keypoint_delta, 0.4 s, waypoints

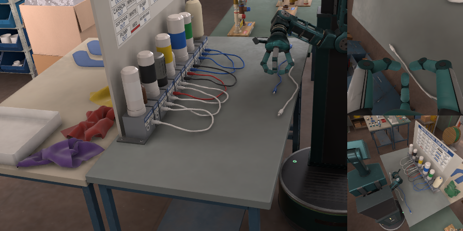R 305 749 1525, -18 82 -55, 25 58 78, 21, tips 0 -19 136, 16 9 137, -16 9 136. Base. Camera 850, -6 50 86, 99 12 0

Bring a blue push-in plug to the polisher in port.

R499500498502502501501501502t500500500i500500500m500500500 B432500501
